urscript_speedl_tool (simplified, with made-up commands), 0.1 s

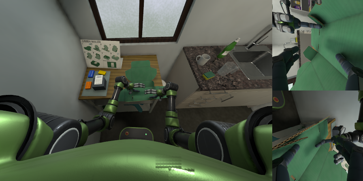R 118 785 368, -86 50 8, -50 -87 5, 98, tips 0 -58 145, 12 57 147, -12 57 147. L 47 797 441, 92 40 2, -40 92 1, 98, tips 0 58 145, 12 -57 147, -12 -57 147. Base. Camera 864, 0 88 47, 100 0 0

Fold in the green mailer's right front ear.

right: speedl(in_tool([-0.102, -0.031, -0.097, 0.00, 0.00, 0.00]), a=5)
right: rq_move(56)
right: set_thumb([0.000, 0.000, 0.000])
right: set_index([0.000, 0.000, 0.000])
right: set_middle([0.000, 0.000, 0.000])
left: speedl(in_tool([0.000, 0.000, 0.000, 0.00, 0.00, 0.00]), a=5)
left: rq_move(0)
left: set_thumb([0.000, 0.000, 0.000])
left: set_index([0.000, 0.000, 0.000])
left: set_middle([0.000, 0.000, 0.000])
set_base([0.000, 0.000, 0.00])
